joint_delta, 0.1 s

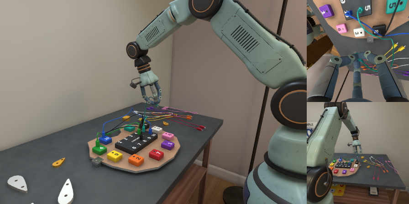R joints 7 30 80 -11 77 38, 469 -110 917, -31 -17 -94, 73 -67 -12, 3, tips 0 -6 144, 10 3 145, -10 3 145. Torso joints 189. Base. Camera 34 569 1143, 53 -80 -27, -83 -56 3

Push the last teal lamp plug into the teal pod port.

R471501484473488609508t500513492i474492482m527492482
